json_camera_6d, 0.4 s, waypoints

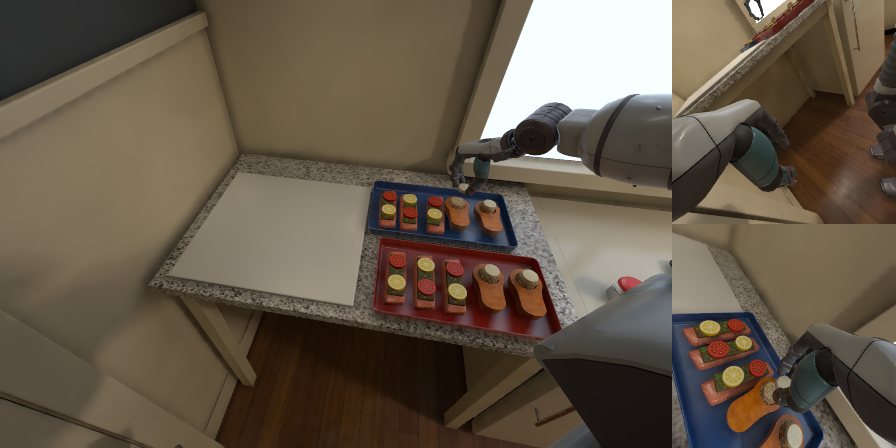R 356 -110 839, 1 69 73, -42 -66 63, 24, tips 21 34 154, 30 76 155, 6 80 155. L -319 504 563, 4 64 77, -58 64 -51, 35, tips 22 -30 153, 30 -85 155, 6 -86 154. Base. Head -25 46. Camera 1542, 0 -69 -72
{"right": {"position": [0.356, -0.110, 0.839], "rotation": [-0.907, 0.311, -0.282, -0.420, -0.657, 0.626], "gripper": 0.024, "thumb": [0.021, 0.034, 0.154], "index": [0.030, 0.076, 0.155], "middle": [0.006, 0.080, 0.155]}, "left": {"position": [-0.319, 0.504, 0.563], "rotation": [0.815, 0.423, -0.396, -0.578, 0.640, -0.506], "gripper": 0.035, "thumb": [0.022, -0.030, 0.153], "index": [0.030, -0.085, 0.155], "middle": [0.006, -0.086, 0.154]}, "base": [0.000, 0.000, 0.000], "head": [-0.434, 0.804]}

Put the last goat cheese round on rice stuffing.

{"right": {"position": [0.354, -0.084, 0.864], "rotation": [-0.907, 0.311, -0.282, -0.420, -0.656, 0.627], "gripper": 0.021, "thumb": [0.021, 0.035, 0.154], "index": [0.030, 0.075, 0.155], "middle": [0.006, 0.079, 0.155]}, "left": {"position": [-0.319, 0.504, 0.563], "rotation": [0.815, 0.422, -0.396, -0.578, 0.640, -0.507], "gripper": 0.035, "thumb": [0.022, -0.030, 0.153], "index": [0.031, -0.086, 0.154], "middle": [0.006, -0.086, 0.154]}, "base": [0.000, 0.000, 0.000], "head": [-0.433, 0.803]}
